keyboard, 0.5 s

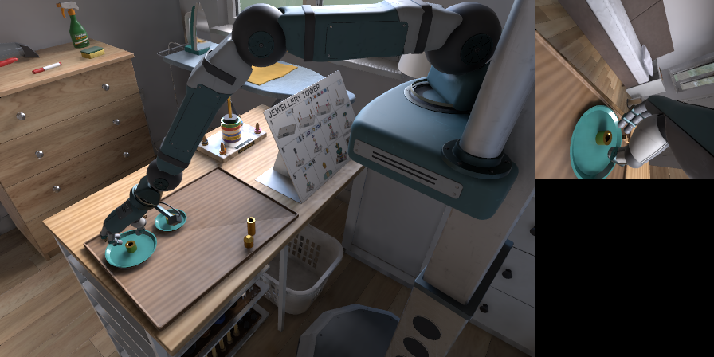R -357 649 608, -18 92 34, -88 0 -48, 35, tips 16 21 124, 24 71 125, 7 72 125. Base. Camera 1534, 0 61 79, 100 0 0

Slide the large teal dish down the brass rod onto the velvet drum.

> a2 f12 x1
